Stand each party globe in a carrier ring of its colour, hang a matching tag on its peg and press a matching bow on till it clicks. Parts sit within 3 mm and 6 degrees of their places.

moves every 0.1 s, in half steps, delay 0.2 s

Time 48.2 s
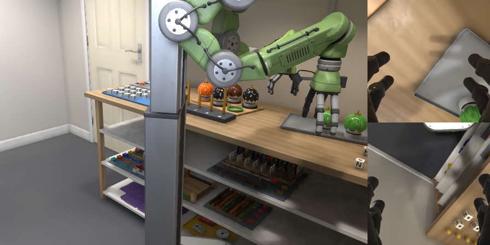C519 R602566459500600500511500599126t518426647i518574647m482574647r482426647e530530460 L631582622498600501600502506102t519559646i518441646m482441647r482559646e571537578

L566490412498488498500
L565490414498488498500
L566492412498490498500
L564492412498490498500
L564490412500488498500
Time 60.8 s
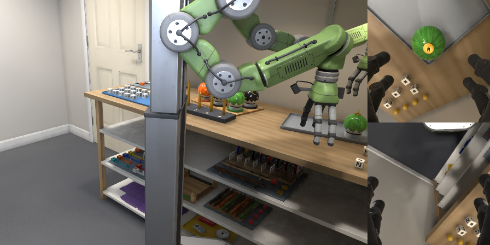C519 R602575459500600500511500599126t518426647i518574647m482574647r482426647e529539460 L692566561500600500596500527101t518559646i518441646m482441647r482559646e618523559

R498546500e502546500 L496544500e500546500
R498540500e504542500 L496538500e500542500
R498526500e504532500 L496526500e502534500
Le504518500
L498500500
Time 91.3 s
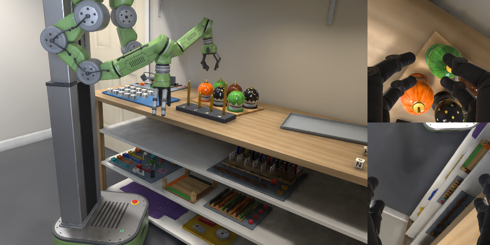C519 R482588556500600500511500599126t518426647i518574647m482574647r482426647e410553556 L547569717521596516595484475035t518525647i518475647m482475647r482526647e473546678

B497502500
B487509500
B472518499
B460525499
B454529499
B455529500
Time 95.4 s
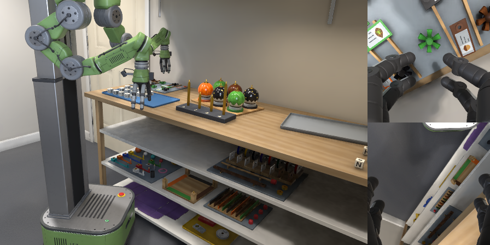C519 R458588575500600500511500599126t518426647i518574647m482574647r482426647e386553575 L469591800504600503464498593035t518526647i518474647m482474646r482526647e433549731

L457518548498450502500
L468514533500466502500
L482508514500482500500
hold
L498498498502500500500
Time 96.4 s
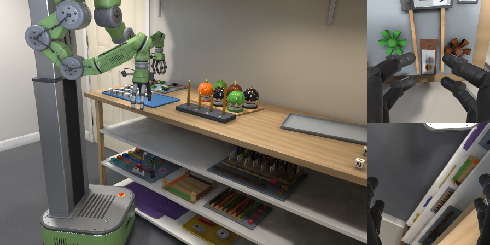C519 R458588575500600500511500599126t518426647i518574647m482574647r482426647e386553575 L459596812501600501427500569033t518525647i518475647m482475646r482525647e429542741

L579492440500506500500
L592504431500508500500
L596510432500508500500
L595514434500506500500
L593514433498506500500
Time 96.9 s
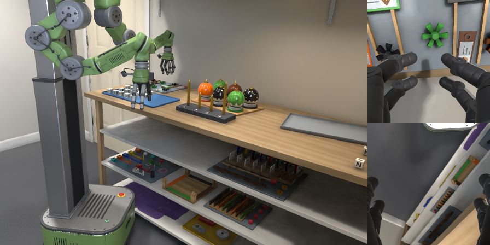C519 R459588575500600500511500599126t518426647i518574647m482574647r482426647e386553575 L477594800501600501431499572030t518523647i518477647m482477646r482523647e437545735

L589512435500508500500
L581512440500506500500
L563512452500504500500
L544510466
L520506482500502498500
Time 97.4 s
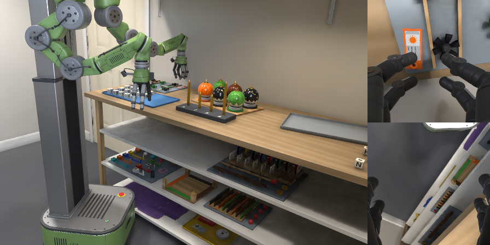C519 R459588575500600500511500599126t518426647i518574647m482574647r482426647e386553575 L499598785499600501434499575030t518523647i518477647m482477646r482523647e448545727

L505500492
hold
hold
L492512495
L489526489500498500500
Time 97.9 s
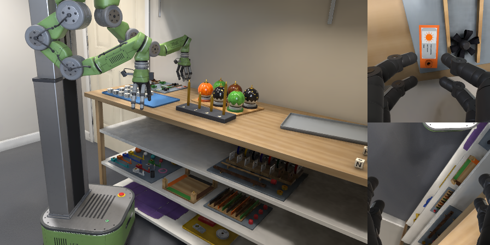C519 R458588575500600500511500599126t518426647i518574647m482574647r482426647e386553575 L505600781500600501435499576030t518523647i518477647m482477646r482523647e451545725

L487540489
L491542491
L493538493
L496528498t500497500i500503500m500502500r500497500
L498518498t500494500i500505500m500505500r500495500
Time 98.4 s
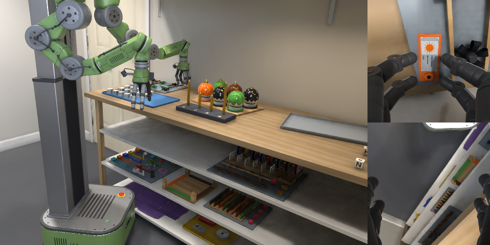C519 R459588575500600500511500599126t518426647i518574647m482574647r482426647e386553575 L503609779500600501435499576030t518523647i518477647m482477646r482523647e449549723

L498510500i500505500r500495500
Lt500494500i500505500m500505500r500495500
L496502500i500505500m500505500r500495500
Li500506500m500505500
Lt500498499i500504499m500503499r500496499
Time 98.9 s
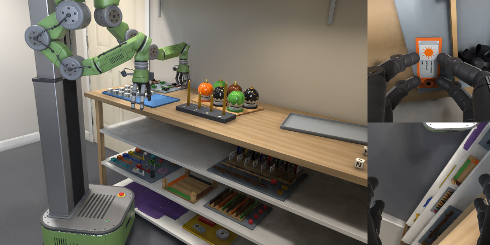C519 R458588575500600500511500599126t518426647i518574647m482574647r482426647e386553575 L503612779500600501435499576020t518516647i518480647m482482647r482518647e449549723

L496504498500500500500t500494498i500508497m500508497r500491497
Lt500491496i500513494m500513494r500486494
L498500498i500514494m500514494
L503486490500504500500r500486494
L510466477500512500500i500514495m500514495
L525448456500526500500
L535444433500536500500
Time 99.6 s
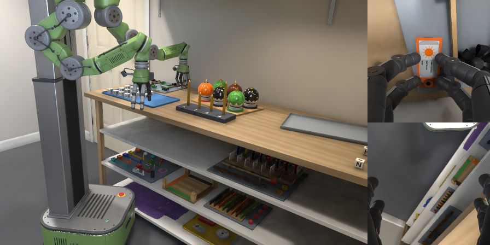C519 R459588575500600500511500599126t518426647i518574647m482574647r482426647e386553575 L503611778500600501435500576017t518515647i518481647m482482647r482518647e449550723

L545448420500544500500
L549452415500548500500
L551456415498550502500
L551456413498550502500
L551456415500550500500
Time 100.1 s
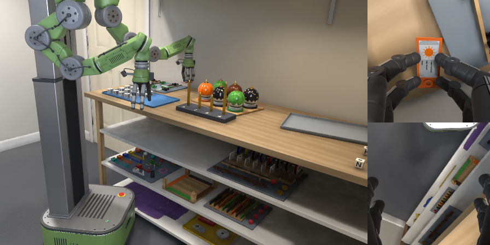C519 R458588575500600500511500599126t518426647i518574647m482574647r482426647e386553575 L513598762501600501463499593017t518515647i518481647m482482647r482518647e453551714

L551456413500550500500
L551456413498550500500
L551454413498550500500
L549456415500550500500
L549456415500550500500
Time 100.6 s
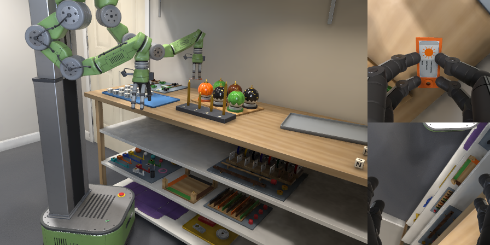C519 R459588575500600500511500599126t518426647i518574647m482574647r482426647e386553575 L527588740500600501507499600017t518515647i518481647m482482647r482518647e461546705

L549456415500550500500
L551454415498548500500
L547458416498548500500
L545460420500546500500
L539466432500540500500
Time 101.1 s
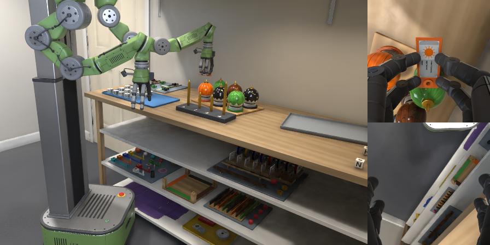C519 R459588575500600500511500599126t518426647i518574647m482574647r482426647e386553575 L540577718500600500549500587017t518515647i518481647m482482647r482518647e470536695

L532472443500532500500
L523480456500524498500
L515488467500518498500
L508496483498510500500
L501502494
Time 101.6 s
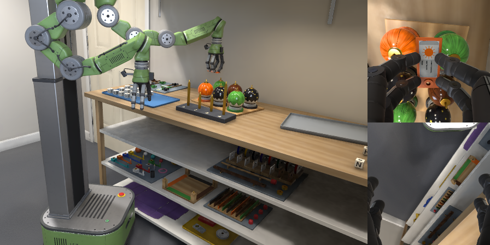C519 R459588575500600500511500599126t518426647i518574647m482574647r482426647e386553575 L550569702500600501575500566017t518515647i518481647m482482647r482518647e477527688

L498504500
L496506500500500498500
hold
hold
hold
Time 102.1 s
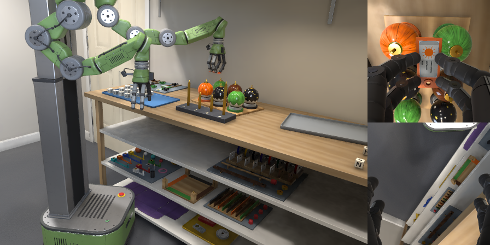C519 R459588575500600500511500599126t518426647i518574647m482574647r482426647e386553575 L552570700500600500578500562017t518515647i518481647m482482647r482518647e478526687

hold
L474498495
L451500489
L437506485
L437510485
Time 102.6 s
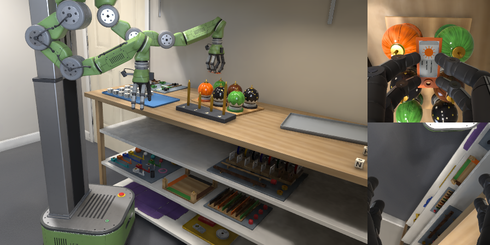C519 R459589575500600500511500599126t518426647i518574647m482574647r482426647e386553575 L549570699500600500578500562017t518515647i518481647m482482647r482518647e477528687

L443524488
L455532489
L469526493
L480516496500502502500
L486510499
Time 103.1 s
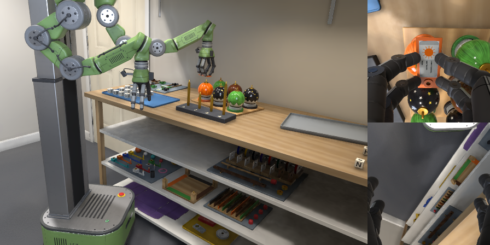C519 R458588575500600500511500599126t518426647i518574647m482574647r482426647e386553575 L536576696501600500578499562017t518515647i518481647m482482647r482518647e465539684

L490510499
L494510499
L498512498
L498518498
L498522500
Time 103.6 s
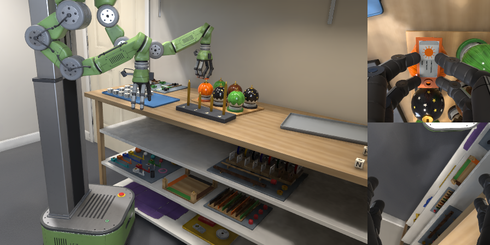C519 R458588575500600500511500599126t518426647i518574647m482574647r482426647e386553575 L533579696500600500579500562017t518515647i518481647m482482647r482518647e462542684

L498516500
hold
hold
hold
Lt500493496i500512495m500512495r500488495
Lt500499499i500505498m500505498r500495498
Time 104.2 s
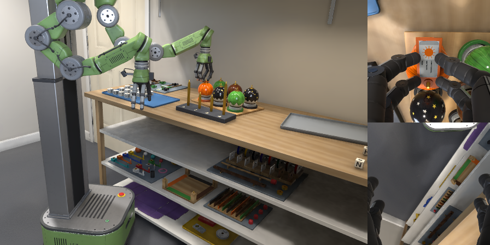C519 R459588575500600500511500599126t518426647i518574647m482574647r482426647e386553575 L534583696500600500579500562017t518515647i518481647m482482647r482518647e462545684

Lt500506500i500497500m500497500r500503500
Lt500509500i500494500m500494500r500506500
Lm500493500r500506500
Lm500496500r500504500
hold
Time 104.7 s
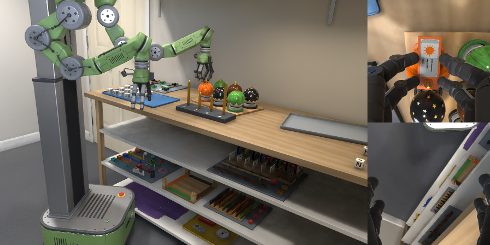C519 R459588575500600500511500599126t518426647i518574647m482574647r482426647e386553575 L534583696500600500579500562028t518522646i518478646m482478646r482522647e462545684

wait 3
R498494500 L496494500
R498482500e502482500 L496480500e500482500
R498464500e502466500 L498462500e502466500
R496452500e502454500 L498450500e502456500
R496454500e502454500 L496452498e502456500
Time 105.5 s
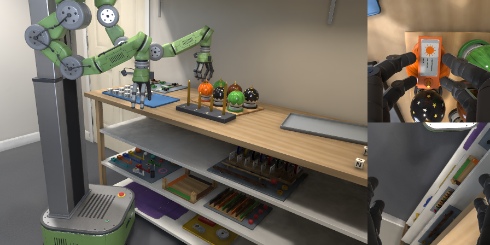C519 R459587575500600500511500599126t518426647i518574647m482574647r482426647e386552575 L533581696500600500579500562032t518524646i518476646m482476646r482524647e461544684

R498462500e502462500 L496462498e500460500
R498480498e502480500 L498480498e500478500
hold
L498500500
hold
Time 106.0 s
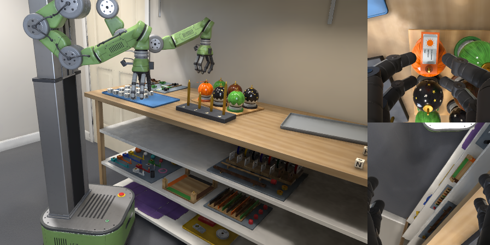C519 R458577575500600500511500599126t518426647i518574647m482574647r482426647e386542575 L533571696500600500579500562032t518524646i518476646m482476646r482524647e462534684

hold
L482500516500498500500t500502500i500498500m500498500r500502500
L464506534e472504513
L446512555500496500500
L434516569500496500500
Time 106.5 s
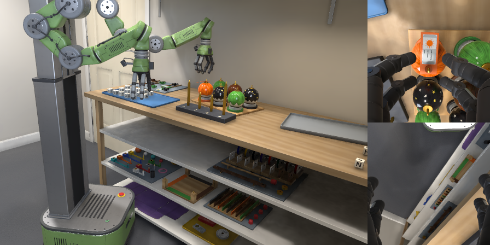C519 R458577575500600500511500599126t518426647i518574647m482574647r482426647e386542575 L533572697500600500578500562033t518525646i518475646m482476646r482525647e461534684

R498500502 L425520579500494500500
L423518580
L423518582500496500500
L423520580500494500500
L423520580
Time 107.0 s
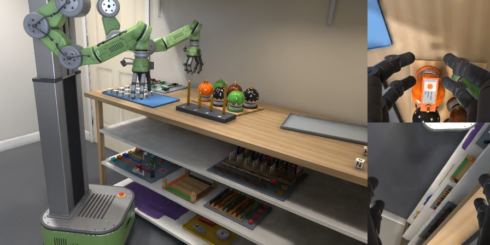C519 R458577575500600500511500599126t518426647i518574647m482574647r482426647e386542575 L516576715501600499576500565036t518526646i518474646m482474646r482526647e448539690

L423520580502494500500
L425520581502494502500
L423518580502494502500
L423518580500496500500
L423518580500496500500
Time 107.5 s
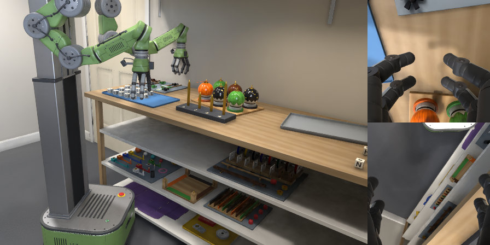C519 R458577575500600500511500599126t518426647i518574647m482574647r482426647e386542575 L497581736501600500573500569036t518526646i518474646m482474646r482526647e436543696

L423518580500494500500
L423520580502494500500
L423520580502494500500
L425518581
L425518581500496500500
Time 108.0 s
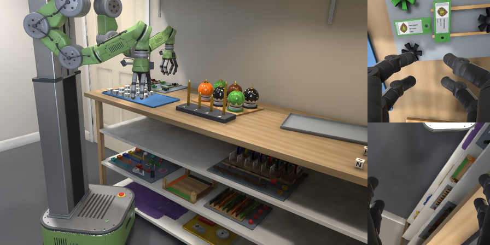C519 R458577575500600500511500599126t518426647i518574647m482574647r482426647e386542575 L478587757501600499569500572036t518526646i518474646m482474646r482526647e428546703

L423518580502494500500
L421518580502494500500
L423518578502494500500
L428518575
L435518568502496500500
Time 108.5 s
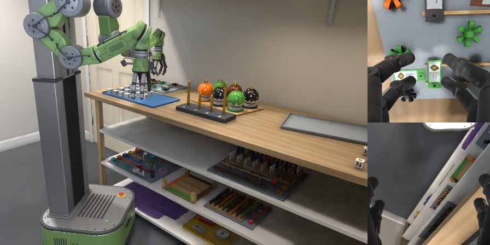C519 R458577575500600500511500599126t518426647i518574647m482574647r482426647e386542575 L459592779501600499566500575036t518526646i518474646m482474646r482526647e422546713

L448516551502496500500
L464512534
L482506516
hold
L500498498
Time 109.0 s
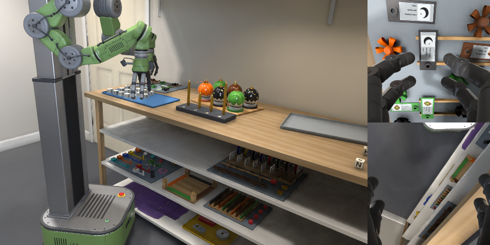C519 R458577575500600500511500599126t518426647i518574647m482574647r482426647e386542575 L445597794502600499564500577036t518526646i518474646m482474646r482526647e418544723

hold
hold
hold
Le500480502
L500498498
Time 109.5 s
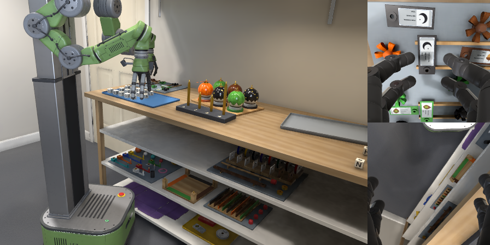C519 R458577575500600500511500599126t518426647i518574647m482574647r482426647e386542575 L444598795501600500564500577036t518526646i518474646m482474646r482526647e418544723

Le502484502
hold
hold
hold
L499514494500498500500
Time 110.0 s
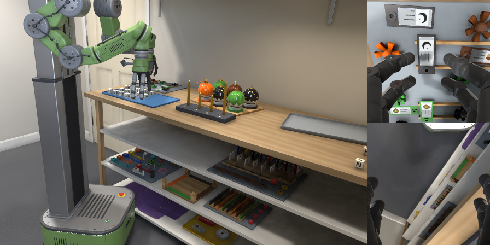C519 R458577575500600500511500599126t518426647i518574647m482574647r482426647e386542575 L444598795501600500564500577036t518526646i518474646m482474646r482526647e418542723

L501530490
L501542488
L501544492500498500500
L498540496
L498528498t500498500i500502500m500503500r500497500
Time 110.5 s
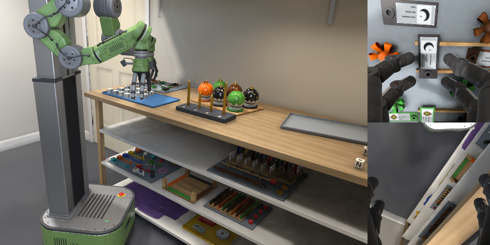C519 R458577575500600500511500599126t518426647i518574647m482574647r482426647e386542575 L444604794501600499563500578036t518526646i518474646m482474646r482526647e418545722

L498516500t500493500i500508500m500508500r500491500
L498508498t500489500i500512500m500511500r500488500
Lt500499500i500502499m500502499r500497499
Lt500496499i500507498m500508498r500492498
Lt500493498i500511496m500513496r500487496
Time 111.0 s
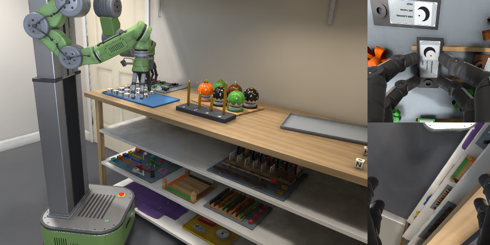C519 R458577575500600500511500599126t518426647i518574647m482574647r482426647e386542575 L444610794501600499562500578023t518519646i518480647m482481647r482520647e418547722

Lt500491497i500513496m500515495r500485495
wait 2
L505484488
L517468474500502502500
L535458451
L552460429500504500500
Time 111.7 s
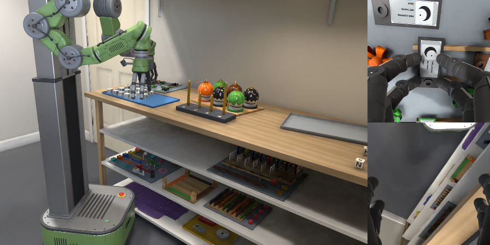C519 R458577575500600500511500599126t518426647i518574647m482574647r482426647e386542575 L445609793501600499562500578018t518517646i518483646m482482646r482518647e418547721

L561466416500504500500
L564472412500504500500
L566476412
L566478412498504500500
L566478410498504500500
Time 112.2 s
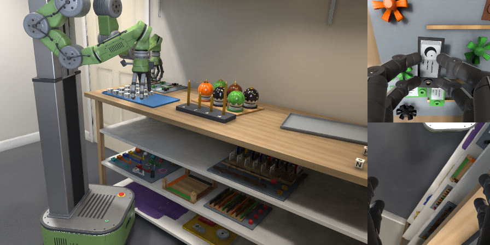C519 R458577575500600500511500599126t518426647i518574647m482574647r482426647e386542575 L458600776501600500565499576018t518517646i518483646m482482646r482518647e421549709

L566476410498504500500
L566476410498504500500
L566476410498504500500
L566478410498504500500
L566476412500504500500
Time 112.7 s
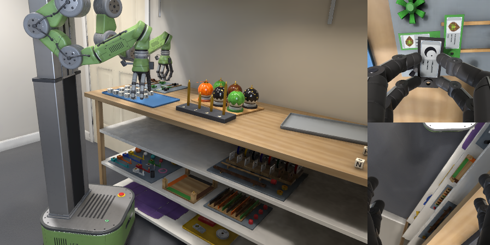C519 R458577575500600500511500599126t518426647i518574647m482574647r482426647e386542575 L473595756500600500567500574018t518517646i518483646m482482646r482518647e424549698

L564476412500504500500
L564476412498504498500
L564478412498504498500
L566476412498504500500
L566476412500504500500
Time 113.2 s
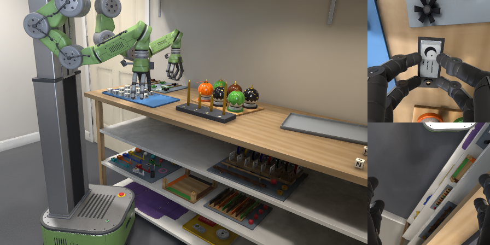C519 R459577575500600500511500599126t518426647i518574647m482574647r482426647e386542575 L492589731500600500570500572018t518517646i518483646m482482646r482518647e429548691

L564476412498504500500
L564476412498504498500
L564476412498504498500
L564476412500504500500
L563476414500504500500
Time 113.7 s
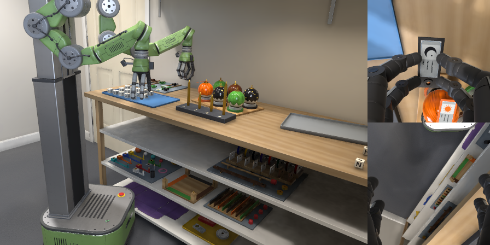C519 R459577575500600500511500599126t518426647i518574647m482574647r482426647e386542575 L509583708500600500572500569018t518517646i518483646m482482646r482518647e439544686

L563476414500504498500
L564476412498506498500
L566476412
L563476414500504498500
L561476416500504498500
